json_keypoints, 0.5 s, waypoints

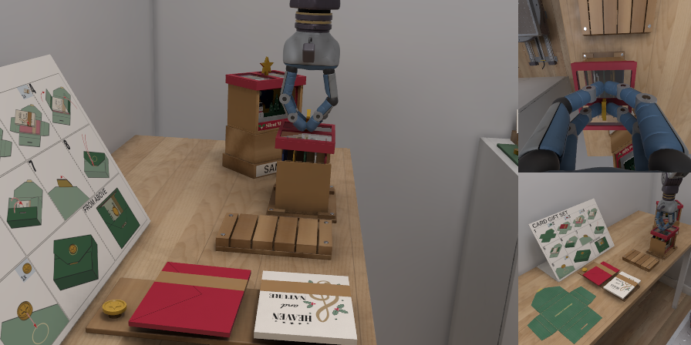R 707 -383 159, 0 0 -100, 100 -1 0, 0, tips 18 -6 146, 18 7 146, -18 8 146, -18 -10 147. Camera 686 608 383, 9 -95 -31, -99 -11 4
{"arm": {"points": [706.7, -382.9, 279.1, 696.9, -383.1, 159.1, 716.9, -383.2, 159.2], "thumb": [18.4, -6.4, 146.0], "index": [18.4, 6.6, 145.8], "middle": [-18.4, 8.4, 146.4], "ring": [-18.4, -10.2, 146.6]}}

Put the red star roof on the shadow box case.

{"arm": {"points": [710.9, -381.5, 262.4, 697.7, -381.8, 142.7, 717.7, -381.8, 142.2], "thumb": [18.4, -4.1, 145.1], "index": [18.4, 3.2, 144.3], "middle": [-18.4, 3.5, 144.2], "ring": [-18.4, -5.1, 144.8]}}
